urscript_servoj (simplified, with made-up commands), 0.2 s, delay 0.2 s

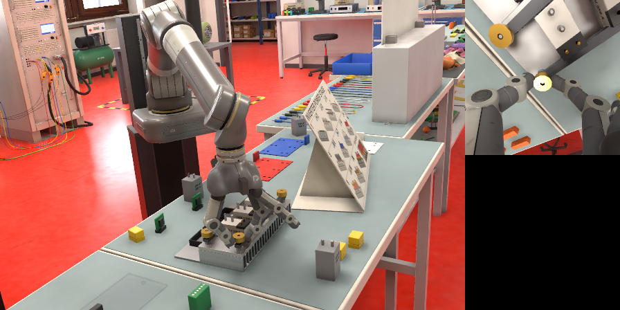R joints 16 54 17 66 -36 73 -107, 751 -81 80, 0 1 -100, 4 100 1, 20, tips 0 -23 175, 30 120 161, 0 21 177, -30 120 161. Torso joints 724. Base. Camera 1642 -448 606, -87 36 -34, 41 91 -8
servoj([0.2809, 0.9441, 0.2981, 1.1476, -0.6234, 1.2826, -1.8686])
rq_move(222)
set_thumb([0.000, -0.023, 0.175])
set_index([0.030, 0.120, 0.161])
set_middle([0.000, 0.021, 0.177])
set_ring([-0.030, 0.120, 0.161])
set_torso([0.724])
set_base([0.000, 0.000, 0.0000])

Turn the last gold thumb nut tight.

servoj([0.2506, 0.9368, 0.2412, 1.1499, -0.5666, 1.2705, -1.4550])
rq_move(247)
set_thumb([0.000, -0.011, 0.171])
set_index([0.030, 0.107, 0.170])
set_middle([0.000, 0.004, 0.171])
set_ring([-0.030, 0.108, 0.169])
set_torso([0.725])
set_base([0.000, 0.000, -0.0003])
